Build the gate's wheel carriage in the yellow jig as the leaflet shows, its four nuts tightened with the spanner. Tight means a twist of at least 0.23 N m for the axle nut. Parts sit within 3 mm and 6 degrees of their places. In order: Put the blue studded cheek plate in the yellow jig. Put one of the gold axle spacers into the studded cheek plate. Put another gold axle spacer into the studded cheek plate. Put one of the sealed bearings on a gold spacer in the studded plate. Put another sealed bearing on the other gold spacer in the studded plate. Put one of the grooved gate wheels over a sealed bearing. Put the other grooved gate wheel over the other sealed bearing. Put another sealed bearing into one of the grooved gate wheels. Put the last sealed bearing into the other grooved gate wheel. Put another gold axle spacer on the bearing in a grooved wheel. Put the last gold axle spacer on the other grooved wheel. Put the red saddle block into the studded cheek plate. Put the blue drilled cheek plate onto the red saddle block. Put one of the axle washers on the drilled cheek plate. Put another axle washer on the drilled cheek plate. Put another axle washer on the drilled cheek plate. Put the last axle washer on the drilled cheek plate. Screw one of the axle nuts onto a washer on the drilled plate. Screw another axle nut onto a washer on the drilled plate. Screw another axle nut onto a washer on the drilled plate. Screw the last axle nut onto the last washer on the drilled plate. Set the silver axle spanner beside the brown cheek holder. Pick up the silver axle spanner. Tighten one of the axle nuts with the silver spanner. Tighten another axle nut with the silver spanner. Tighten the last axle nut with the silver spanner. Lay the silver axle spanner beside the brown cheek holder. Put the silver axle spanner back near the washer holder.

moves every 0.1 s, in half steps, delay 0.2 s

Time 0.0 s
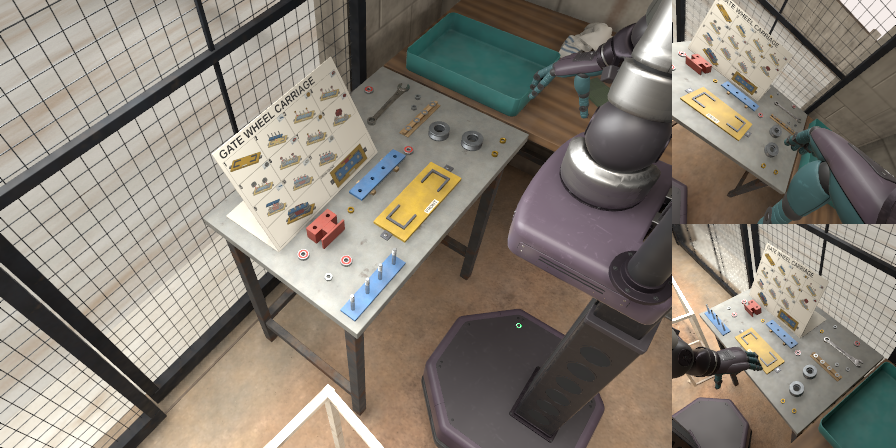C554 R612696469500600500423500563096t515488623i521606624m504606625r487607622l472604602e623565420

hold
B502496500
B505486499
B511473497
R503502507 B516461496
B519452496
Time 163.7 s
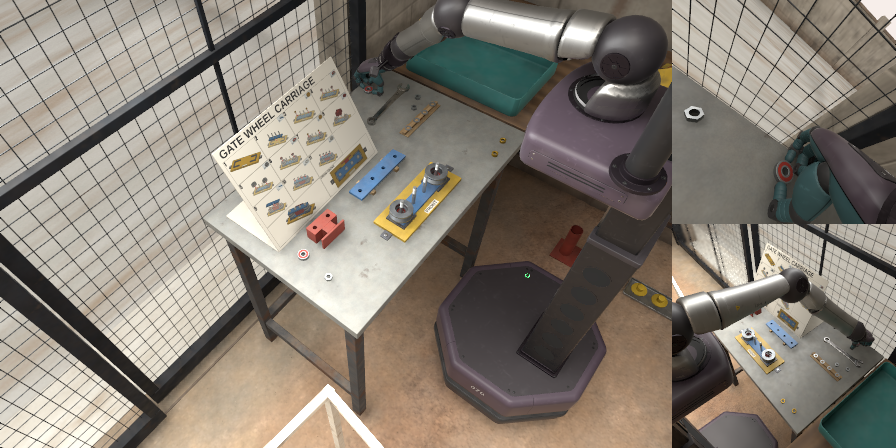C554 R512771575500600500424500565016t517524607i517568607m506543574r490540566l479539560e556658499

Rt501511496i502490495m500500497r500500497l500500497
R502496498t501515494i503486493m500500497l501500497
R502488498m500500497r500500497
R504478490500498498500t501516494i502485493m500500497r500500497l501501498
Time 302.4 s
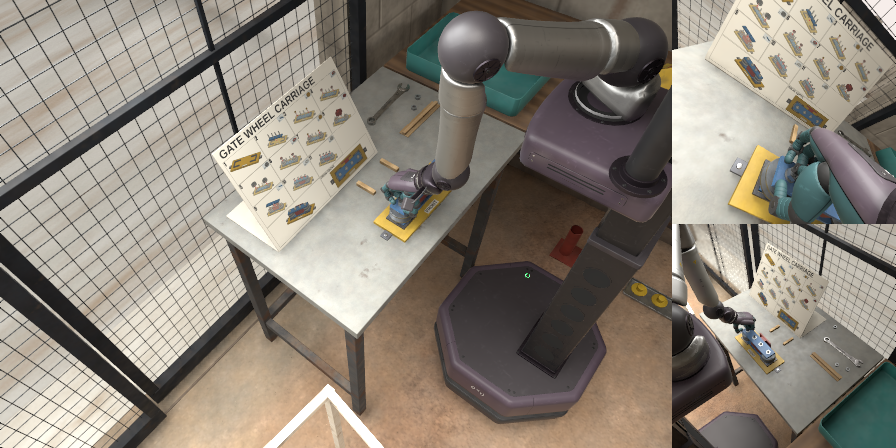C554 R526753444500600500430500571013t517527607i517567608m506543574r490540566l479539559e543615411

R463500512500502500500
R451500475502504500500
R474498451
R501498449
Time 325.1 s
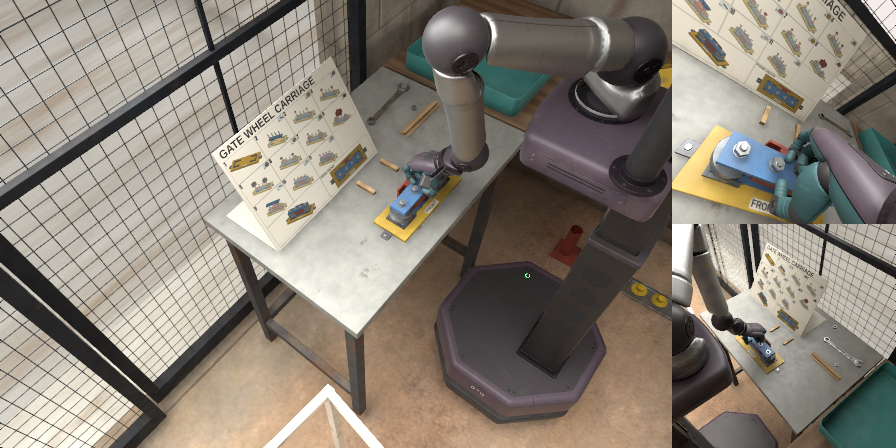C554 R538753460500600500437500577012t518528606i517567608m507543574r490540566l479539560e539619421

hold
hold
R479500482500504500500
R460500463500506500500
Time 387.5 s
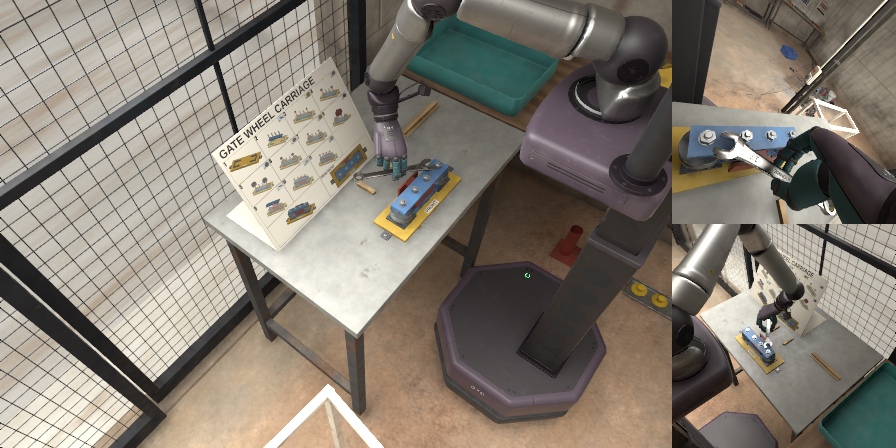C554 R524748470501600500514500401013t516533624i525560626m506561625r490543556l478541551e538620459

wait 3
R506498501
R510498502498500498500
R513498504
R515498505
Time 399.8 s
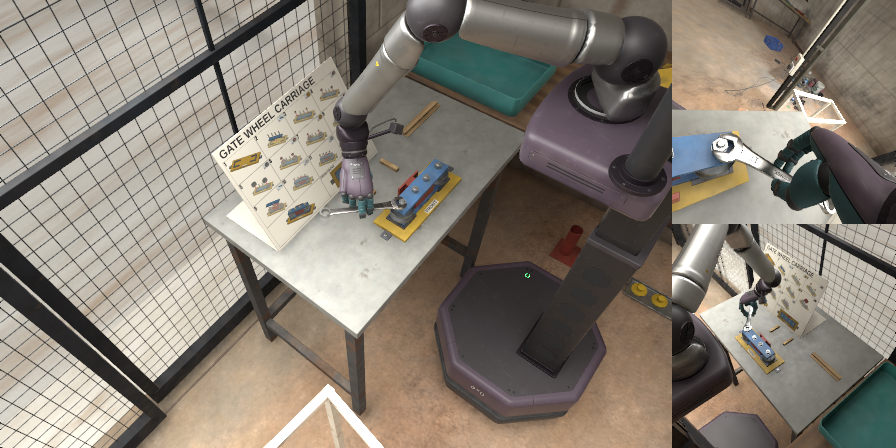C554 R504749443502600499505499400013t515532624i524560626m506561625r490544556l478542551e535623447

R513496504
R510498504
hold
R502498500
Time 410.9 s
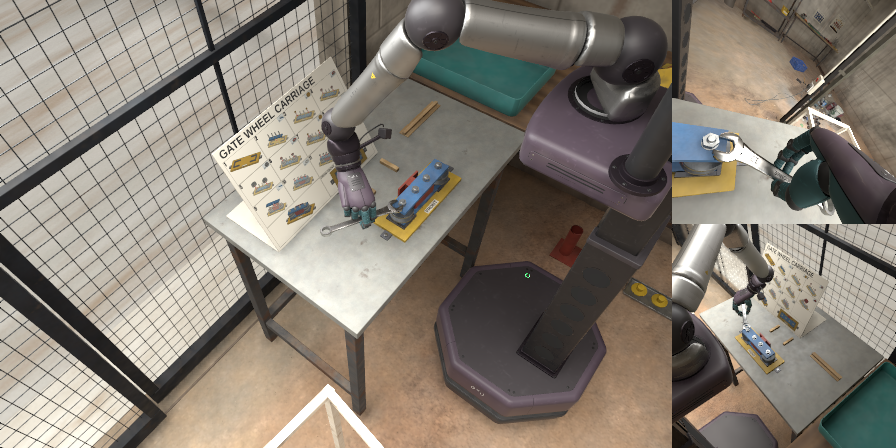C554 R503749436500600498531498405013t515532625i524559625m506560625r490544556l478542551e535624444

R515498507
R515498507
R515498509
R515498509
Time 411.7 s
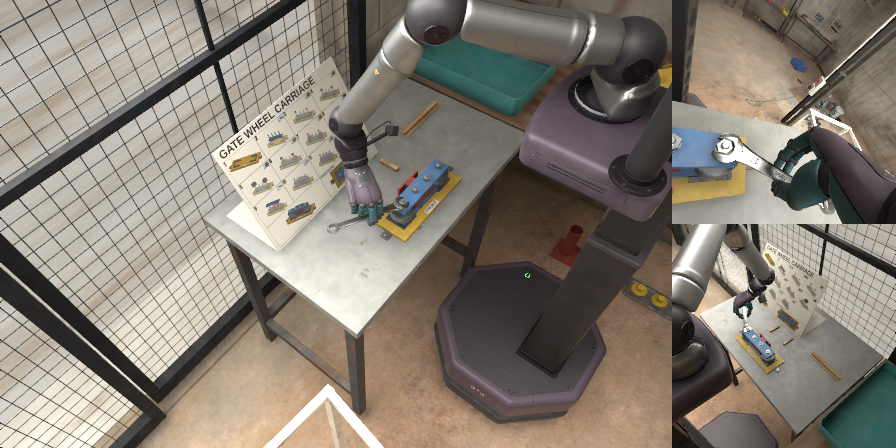C554 R507749438500600498531498405013t515532625i524559625m506560625r490544556l478542551e535623445

hold
hold
hold
hold
hold
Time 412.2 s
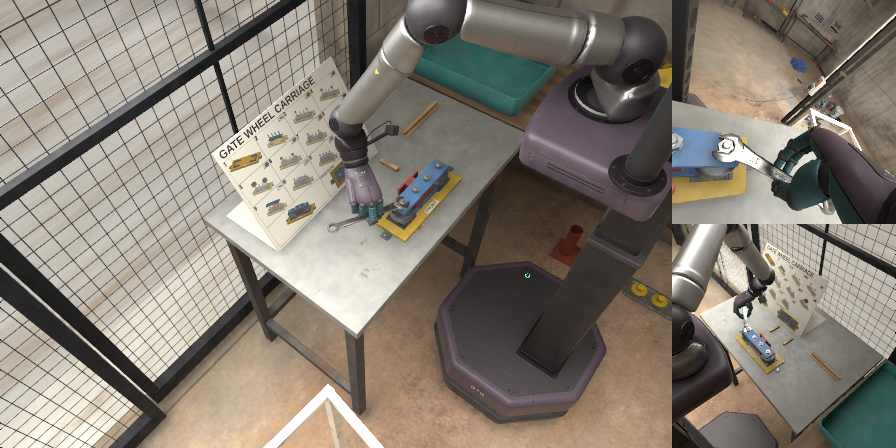C554 R507749438500600498531498405013t515532625i524559625m506560625r490544556l478542551e535623445

R500496510500514500500
R497496520500528500500
R495496530500538500500
R495498532500540500500t505518494
R496498534500542500500
R498498534500542500500
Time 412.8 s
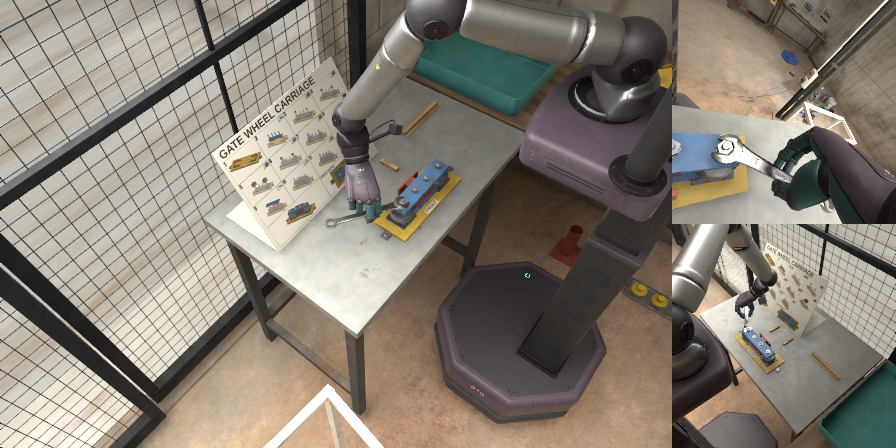C554 R506749440500600498519498402013t515532624i524559625m506561625r490544556l478542551e536622448

R502498535500542500500
R504498533502540500500
R504498525502528500500
hold
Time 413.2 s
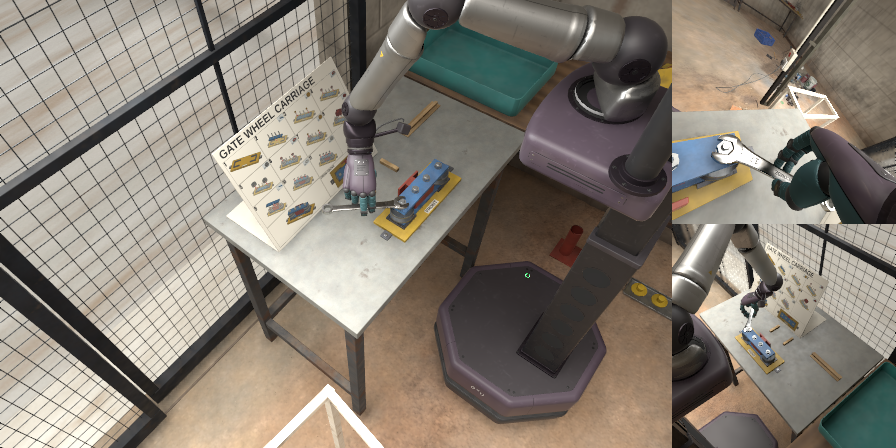C554 R505749446499600498495497400013t515533624i524559625m506561625r490544556l478542551e537620453

hold
R505498505
hold
hold
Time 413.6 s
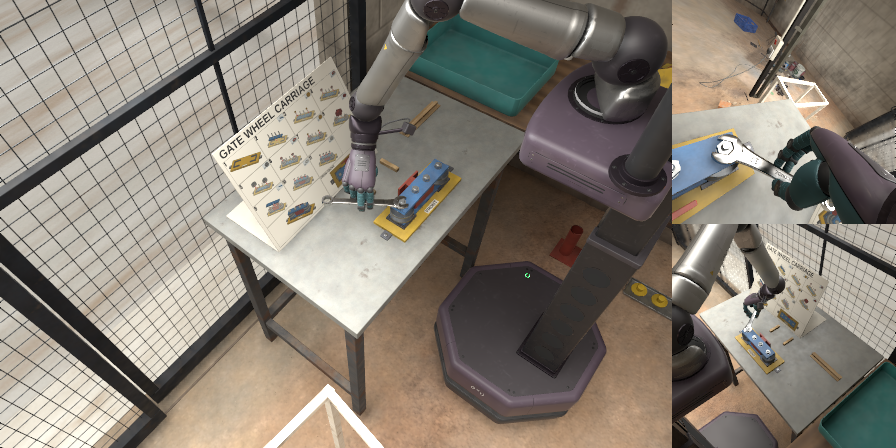C554 R505749448499600498483498402013t515533624i524560625m506561625r490544556l478542551e537619456

R506498515500518500500
R507498528500532500500
R512498539500544500500
R514498539500548500500
R518498540502548500500t506517495m500491496
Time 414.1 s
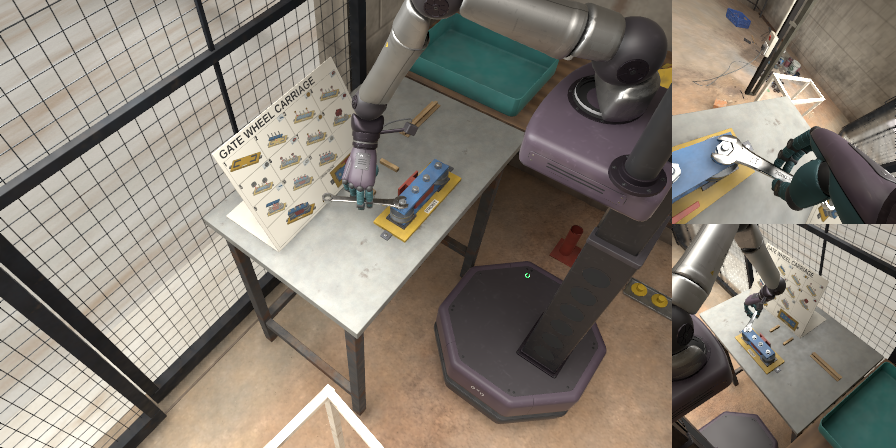C554 R505749450499600498475498403013t515533624i524560625m506561625r490544556l478542551e538618458

R520498538502548500500
R524498537502548500500
R524500535500546500500
R522500526500534500500
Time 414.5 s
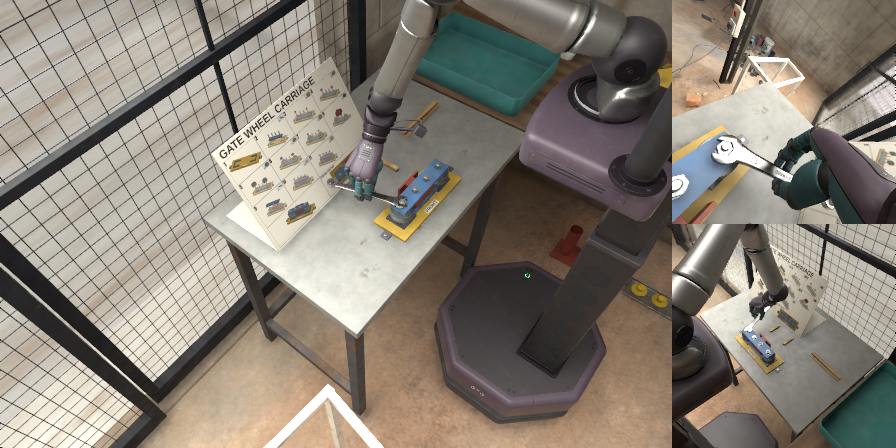C554 R506749455498600498453498412013t515533624i524560626m507562625r490544556l478542551e541615464

hold
Rt506514495i497486495m499489495
R509500506502502498500
hold
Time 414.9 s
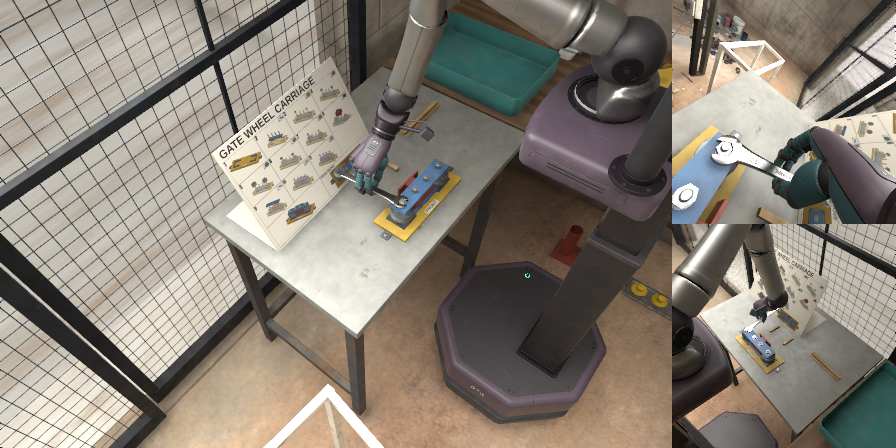C554 R509749459497600498433497426013t515534624i524561626m507563626r490544556l478542551e543613469

hold
R512498510500510500500
R518498515500518500500
R521500520500526498500
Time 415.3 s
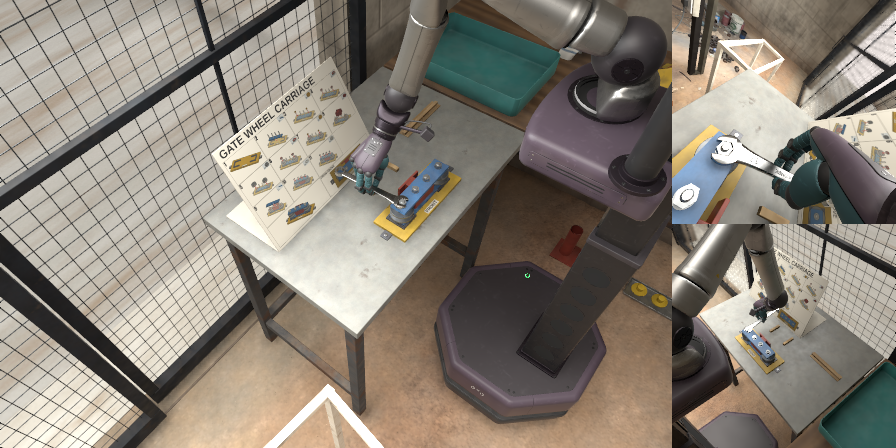C554 R509749460498600499432498427013t515534624i524561626m507563625r490544556l478542551e543613469

R523500520502526498500e511494520
R520500516502520498500
hold
hold
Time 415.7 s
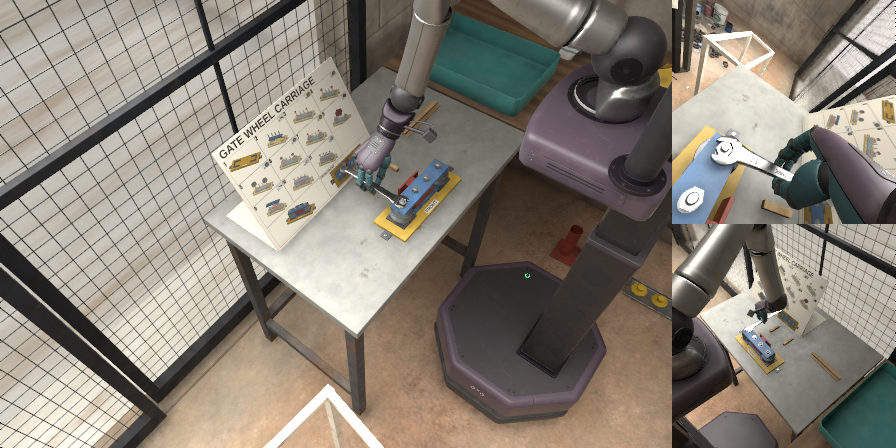C554 R510749461498600499425497434013t515534624i524561626m507563625r490544556l478542551e544612471

hold
hold
R500500498500486500500
R493500491500474500500
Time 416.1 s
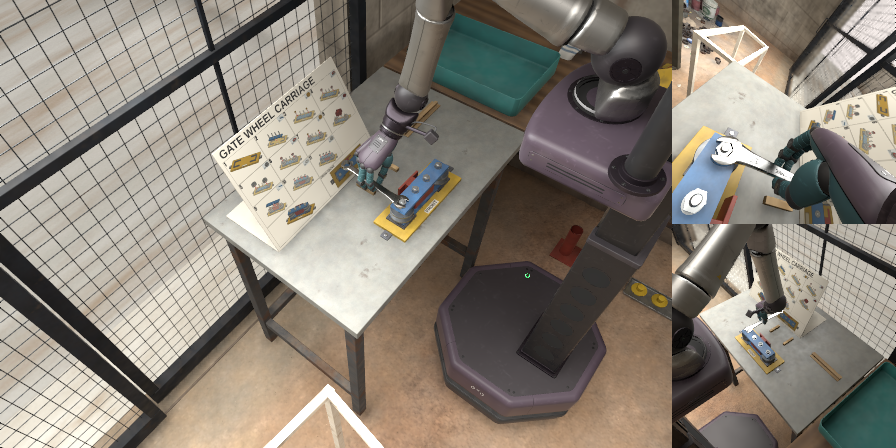C554 R511749462497600499421498438013t515535624i524561626m507564625r490544556l478542551e545612472

R493500491500474498500
R497498493
Rt505517495i498488496
hold
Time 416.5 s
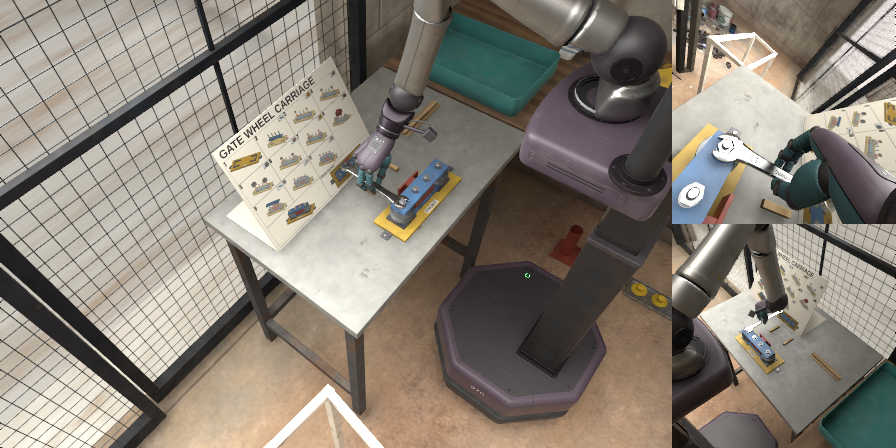C554 R510749462497600499427497432013t516533624i523560626m507561625r490544556l478542551e544613471

hold
R502498498500500502500i499489496m499493497
hold
hold
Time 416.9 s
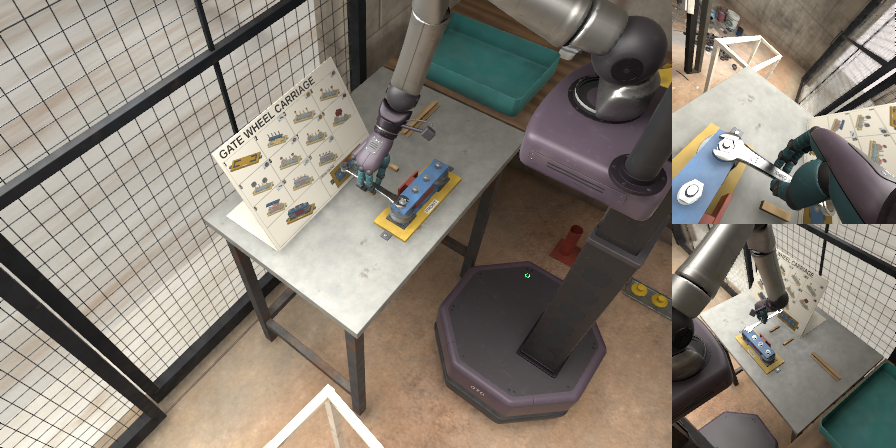C554 R510749461499600499430498429013t516532625i523559626m507560624r490544556l478542551e544613471

hold
R502498500
R498498502
R493498505
R489496506
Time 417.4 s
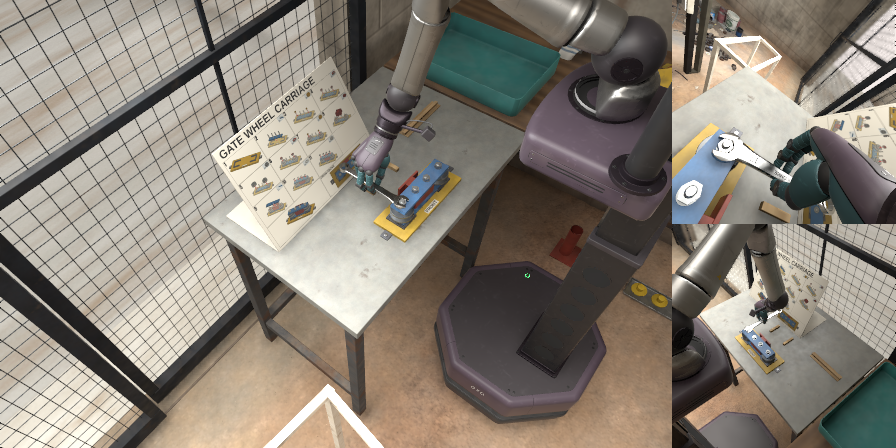C554 R509749461498600499430498429013t517532625i524559625m506560624r490544556l478542551e544613471

R488496508
R488498508t503518494
R489498506
R489498506
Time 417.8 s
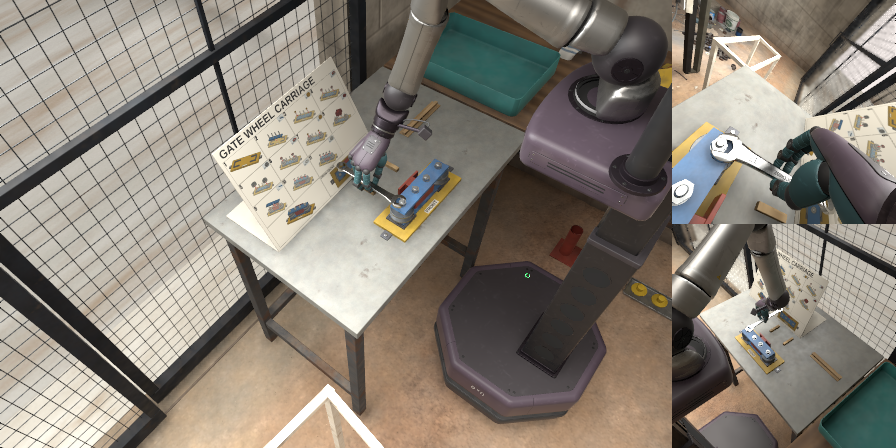C554 R508749462498600499430498428013t517532625i524559625m506560624r490544556l478542551e544613471

R491498505
hold
hold
hold
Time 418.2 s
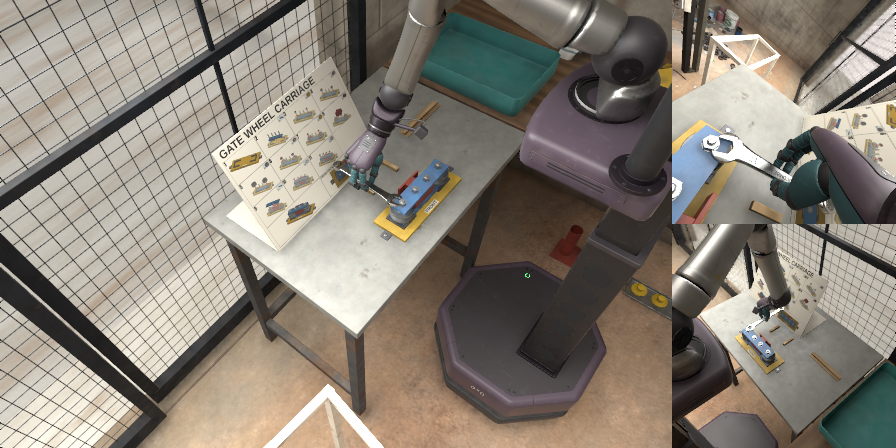C554 R505749463498600499430498429013t516532625i524559625m506560624r490544556l478542551e543614470

hold
R504474501
R504452501500498500500
R503448494500486500500
R506462489500474500500t502518494m500494498
R507482485500462500500
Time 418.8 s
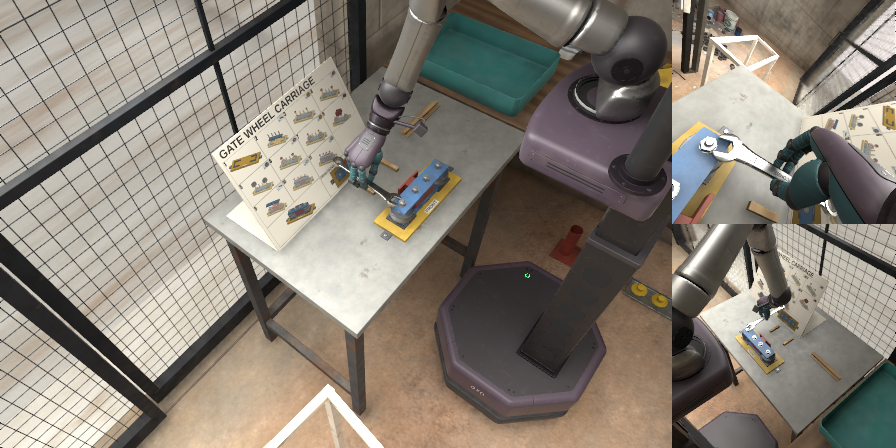C554 R505746463498600499430498428013t517532625i524559626m506560624r490544556l478542551e544611470

R507494485500456500500
R509500483500454500500
R509502483500452500500
R509500481500452500500
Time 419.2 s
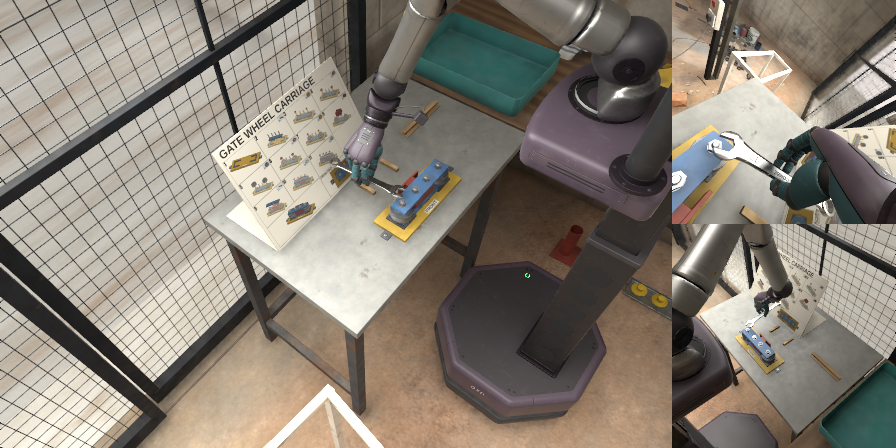C554 R506742461498600499445498416013t517532625i524559626m506560625r490544556l478542551e544609466

R509502483500452500500
R509502483500454500500
R507508483500456500500
R506526487500466500500
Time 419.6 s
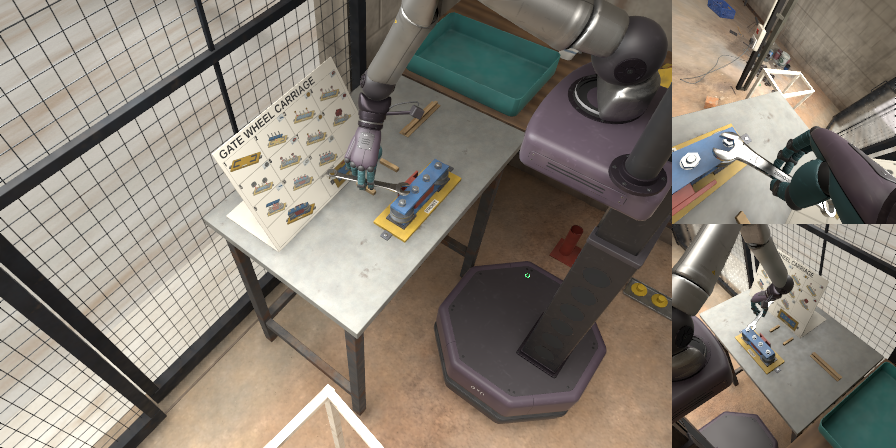C554 R507742458498600499471498404013t517532625i524559626m506560625r490544556l478542551e542612463

R506544491500478500500
R505538497
R504520499500496500500
Rt501518494
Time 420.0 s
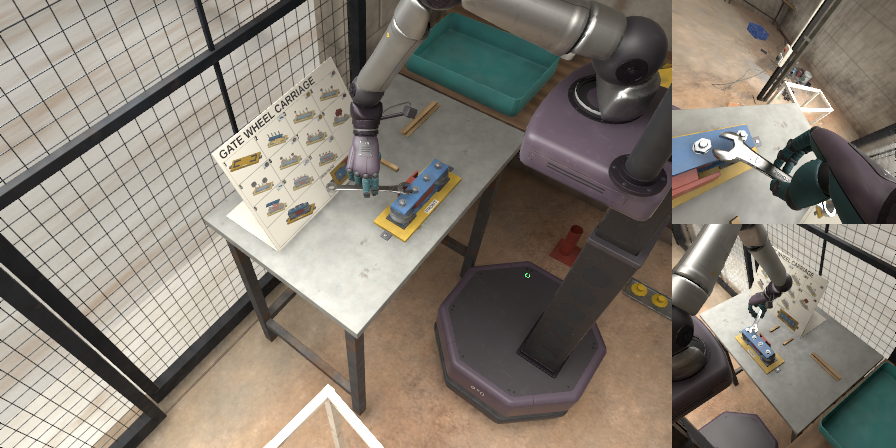C554 R508747455499600498493498400013t517532625i524559626m506560625r490544556l478542551e539617460

hold
hold
R502498502500500498500
R506498503499496496500
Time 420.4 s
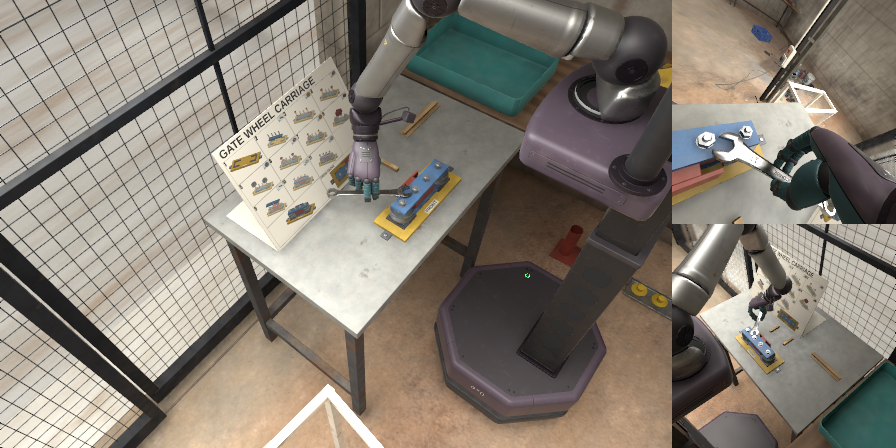C554 R508749455499600498494498400013t516532625i524559626m506560625r490544556l478542551e538620460

R508498503
R512498502
R514498500
R516498501
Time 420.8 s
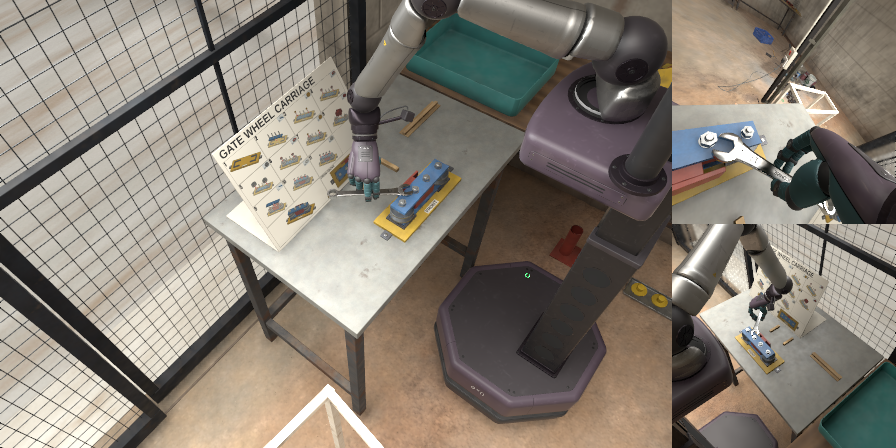C554 R508749456501600498496498400013t516532625i524559626m506560625r490544556l478542551e538621460

R516498501
R516496501
R516496503
R516496503
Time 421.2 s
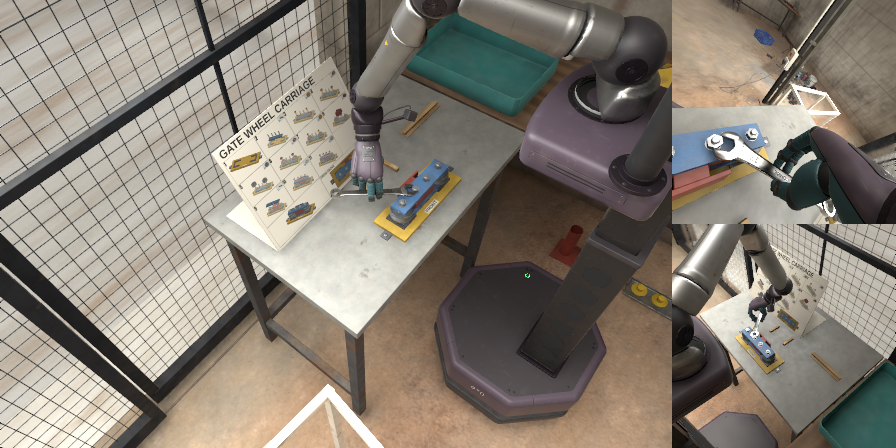C554 R510749456501600498496498400013t516532625i524559626m506560625r490544556l478542551e538620460

R517498505
R517498505
R514498502
hold
